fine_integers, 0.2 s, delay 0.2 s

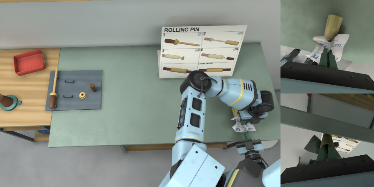R 429 101 42, 71 68 -18, -68 60 -43, 7. L 448 119 71, -13 -14 -98, 69 -72 1, 3. Base. Camera -76 362 1097, 29 23 -93, 63 -78 0
42940,10093,4182,-10012,14419,2258,698,44806,11872,7053,28335,11301,-2667,340,0,0,0

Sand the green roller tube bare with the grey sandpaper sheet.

43143,10142,4234,-9573,14844,2734,2200,47004,13804,5947,28347,11266,-2755,620,1,12,0
